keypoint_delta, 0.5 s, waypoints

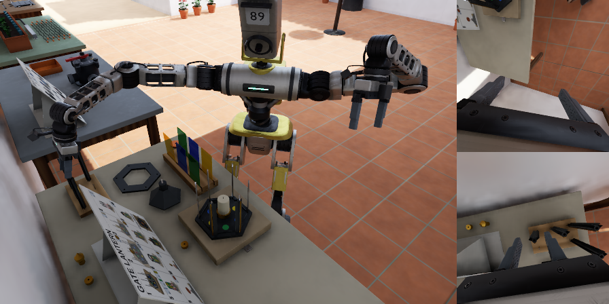R -560 667 761, -23 95 -19, -63 0 78, 46. L 387 470 723, -9 92 -38, 83 28 48, 110. Base. Camera 873, -1 62 79, 100 1 0

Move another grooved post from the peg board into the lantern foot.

R502565500498499499499499500 L500500500 B500500500
